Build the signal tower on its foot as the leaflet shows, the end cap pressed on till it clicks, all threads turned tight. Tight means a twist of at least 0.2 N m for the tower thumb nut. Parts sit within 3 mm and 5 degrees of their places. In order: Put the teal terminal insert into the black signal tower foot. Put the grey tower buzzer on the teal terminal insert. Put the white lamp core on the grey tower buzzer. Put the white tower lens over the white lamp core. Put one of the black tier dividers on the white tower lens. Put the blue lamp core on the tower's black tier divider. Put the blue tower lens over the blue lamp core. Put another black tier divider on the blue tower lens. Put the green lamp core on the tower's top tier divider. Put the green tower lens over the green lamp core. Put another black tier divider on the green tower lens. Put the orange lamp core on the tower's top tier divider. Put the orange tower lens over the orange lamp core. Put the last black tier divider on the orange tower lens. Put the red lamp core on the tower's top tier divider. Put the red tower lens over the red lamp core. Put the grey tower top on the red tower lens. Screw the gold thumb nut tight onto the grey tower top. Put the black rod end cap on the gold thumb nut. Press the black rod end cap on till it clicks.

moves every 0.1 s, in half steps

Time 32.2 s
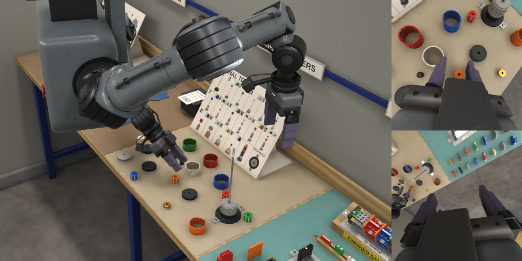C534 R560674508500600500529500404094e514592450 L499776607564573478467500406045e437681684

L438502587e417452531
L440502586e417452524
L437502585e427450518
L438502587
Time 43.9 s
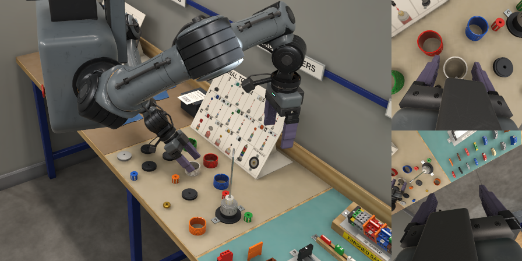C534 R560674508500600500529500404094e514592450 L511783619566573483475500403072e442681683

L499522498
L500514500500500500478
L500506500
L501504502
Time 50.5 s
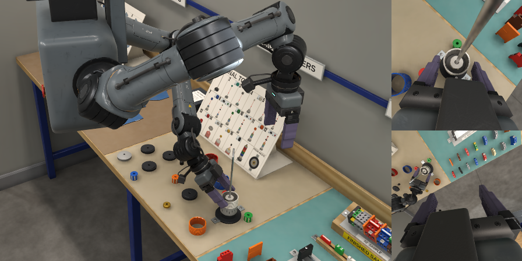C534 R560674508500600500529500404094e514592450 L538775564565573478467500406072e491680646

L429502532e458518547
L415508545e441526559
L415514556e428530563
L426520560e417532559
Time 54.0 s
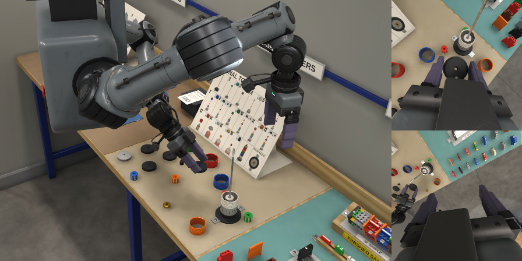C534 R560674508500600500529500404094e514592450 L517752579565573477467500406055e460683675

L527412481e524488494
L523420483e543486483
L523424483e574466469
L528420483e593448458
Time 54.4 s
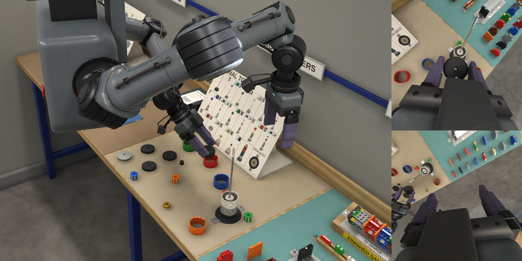C534 R560674508500600500529500404094e514592450 L522733575564573476466499406055e470678672

L532422483503498501500e595448448
L537434479e581456446
L542454472e561466451
L549476467e545480458
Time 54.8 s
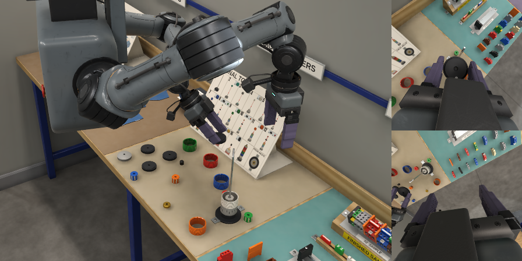C534 R560674508500600500529500404094e514592450 L531718570564573477467500406055e486668661

L548494465
L543506468
L534510474
L523508483
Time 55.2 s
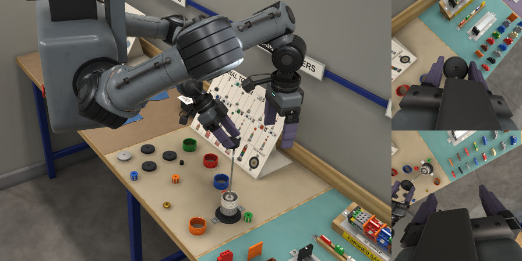C534 R560674508500600500529500404094e514592450 L540719563564574478467500406055e491668654

L514504492
hold
L500502500
hold
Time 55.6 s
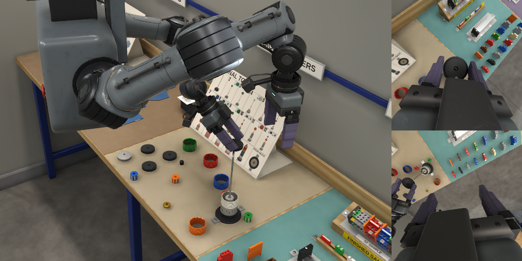C534 R560674508500600500529500404094e514592450 L542719562564573478467500406055e492669653

L500500500
L500502500
L500508500
L500516500
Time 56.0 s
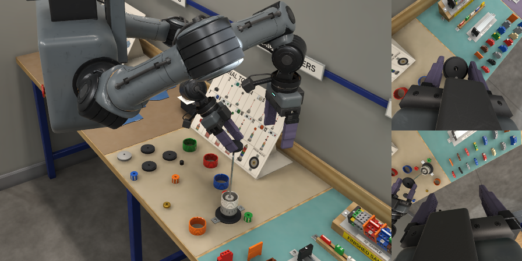C534 R560674508500600500529500404094e514592450 L542721562564573478467500406055e491669653

L500524500
L500538500
L500560500e480524513
L497580499e478526514
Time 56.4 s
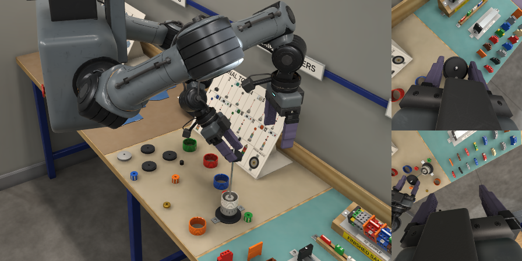C534 R560674508500600500529500404094e514592450 L542731562564574478467500406055e489674655

L500594500e479526512
L500602500e485524505
L500600500e492520497
L498594501e498518490
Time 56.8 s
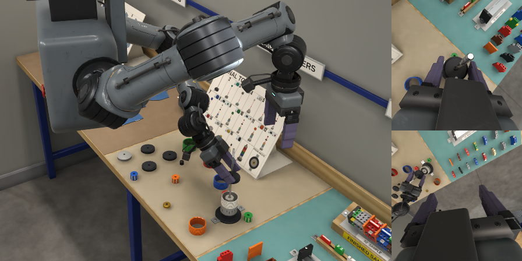C534 R560674508500600500529500404094e514592450 L542751562564574478467500405055e485679655

L497582499e502518484
L499568498e502516484
L500550500e501514487
L498536501e500510491
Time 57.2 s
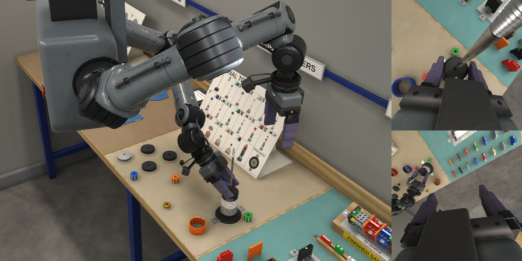C534 R560674508500600500529500404094e514592450 L542767562564573478467500406055e486683651

L498524501
L499512498500500500514
L500506500
hold
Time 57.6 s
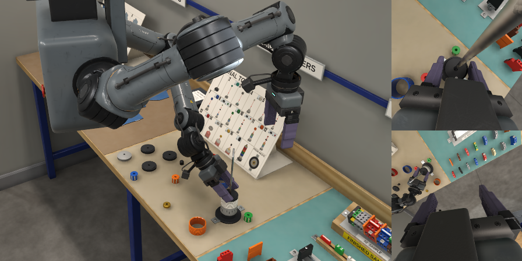C534 R560674508500600500529500404094e514592450 L542770562564573478467500406055e486684650

hold
hold
hold
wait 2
L488500503
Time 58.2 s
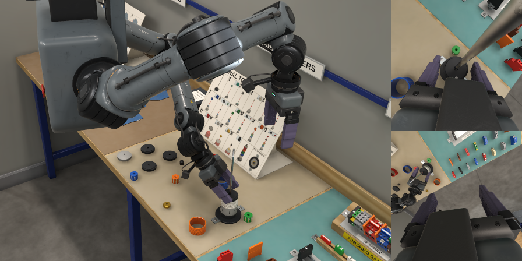C534 R560674508500600500529500404094e514592450 L542770562564573478467500406069e486684650

L473500508
L451500518
L433500526500500500476e485488531
L417504535e481486535
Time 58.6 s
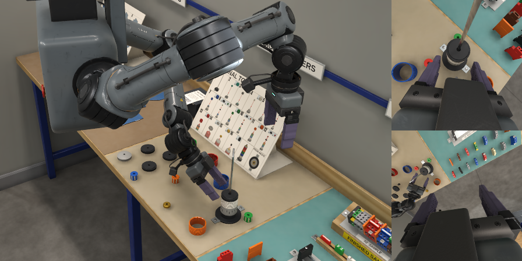C534 R560674508500600500529500404094e514592450 L530770567564574478467500406068e483683655

L411506542e458504543
L409508545e434522549
L408510548e419532549
L410510549499502498500e405536547
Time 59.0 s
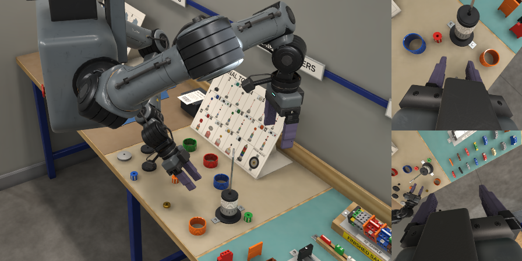C534 R560674508500600500529500404094e514592450 L509771577564574478467500406045e470686665

L411510551e393534544
L411510551e382530540
L411510551e376520536
L411510551e373506531
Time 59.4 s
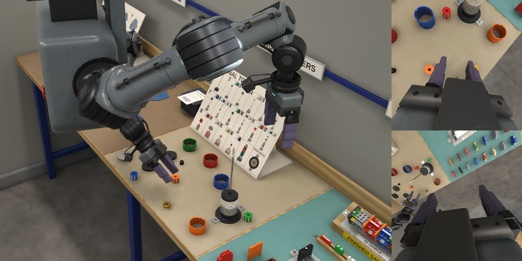C534 R560674508500600500529500404094e514592450 L490774589564574477467500406045e445692675

L411510551e381492527
L411510551e402482522
L413512550e414474519
L421516544
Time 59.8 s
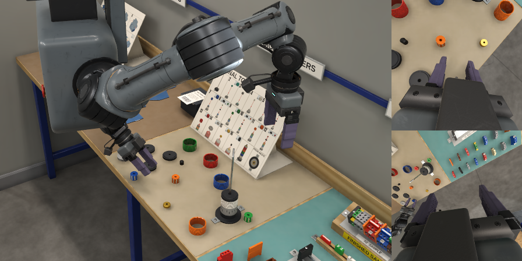C534 R560674508500600500529500404094e514592450 L470776600564573477467500406045e422688681

L429520538
L448524530
L461528522
L477524512
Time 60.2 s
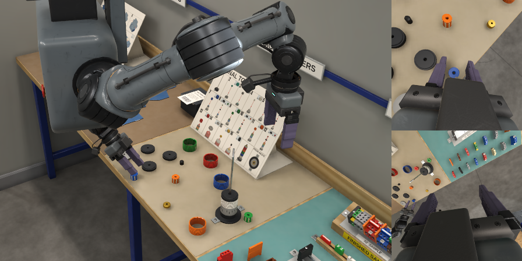C534 R560674508500600500529500404094e514592450 L459781606564573477467500406045e415685682

L487516506
hold
hold
hold
L500506500
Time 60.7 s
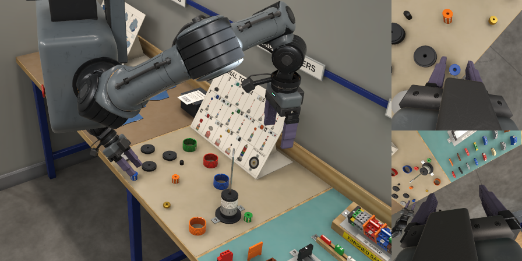C534 R560674508500600500529500404094e514592450 L459783607564573477467500406045e415686681

L498514501
L498520501
L500522500
L501518502
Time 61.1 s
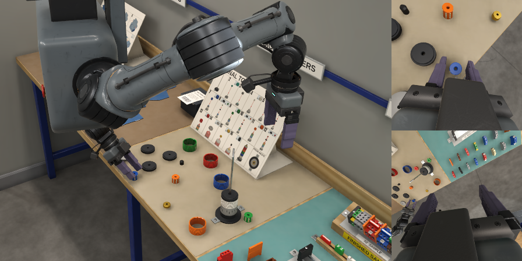C534 R560674508500600500529500404094e514592450 L458787607564573477467500406045e415688680

L500512500500500500477
L498508501
hold
hold
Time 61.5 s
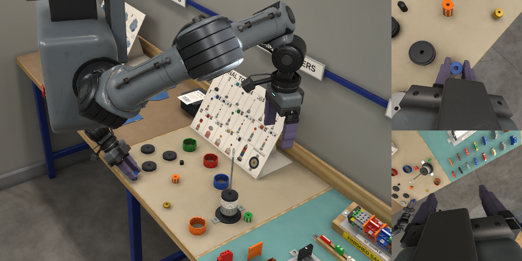C534 R560674508500600500529500404094e514592450 L458789607564573477467500406027e416689679

hold
hold
L500500500500500500494
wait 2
L500488500
L502472499
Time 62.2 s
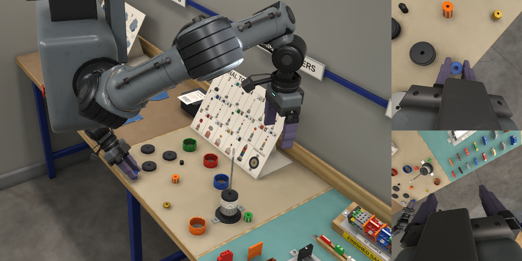C534 R560674508500600500529500404094e514592450 L458787607564573477467500406027e415689680

L507450497
L517432490
L539426480e489472514
L559428471e501486508
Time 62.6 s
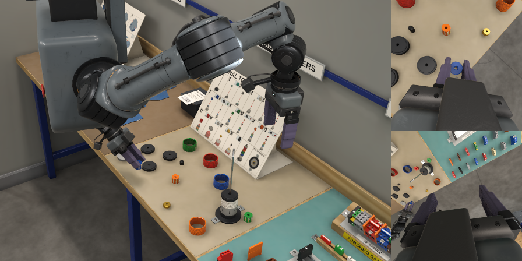C534 R560674508500600500529500404094e514592450 L464772604564573477467500406027e413683683

L570432464e519500503
L572434461e528508498
L572434461e535512495
L571434462e541514495
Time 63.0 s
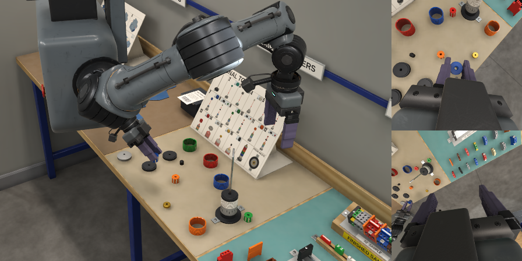C534 R560674508500600500529500404094e514592450 L480757595564573477467500406027e419684683

L571436464
L571436464
L571434464
L569438463
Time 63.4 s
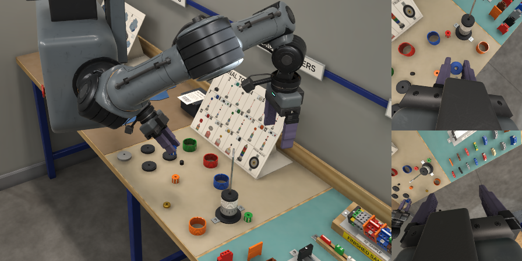C534 R560674508500600500529500404094e514592450 L496743587564573477467500406027e430686681

L551454473e567486498
L531470482e556476503
L525478487e547474503
L523480488e539482500
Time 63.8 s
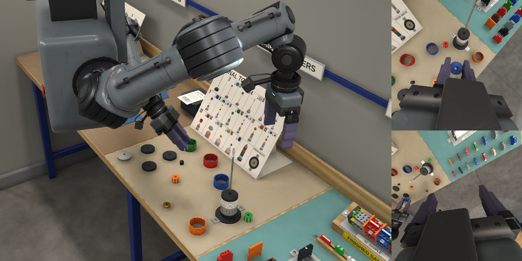C534 R560674508500600500529500404094e514592450 L503736583564573477467500406027e443683681

L522480486e537492494
L519480485e543504483
L523480488e557506475
L524480489e570506466
